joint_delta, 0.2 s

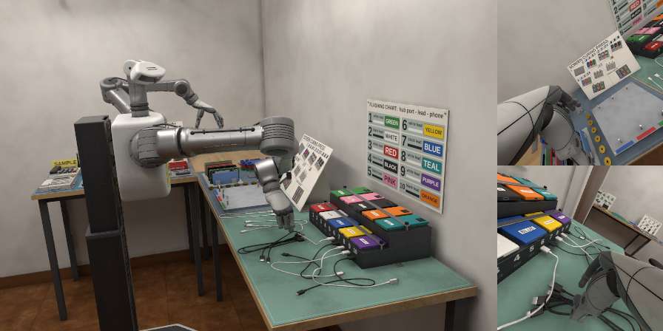R joints 86 48 -101 108 -108 95 -9, 522 -226 47, 14 2 -99, 3 -100 -2, 6, tips 17 35 122, 18 67 124, 7 47 80, -11 43 71. L joints 77 139 -72 129 -70 51 -170, 356 449 333, 0 0 -100, -100 0 0, 104, tips 9 10 133, 25 -112 135, 6 -113 135, -11 -113 131. Torso joints 713. Base. Camera 86 -1536 633, 22 95 -24, 97 -24 -5

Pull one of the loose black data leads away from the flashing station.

R502470507489504506505498t500501500i500498500m499500500r500501500 B500500500
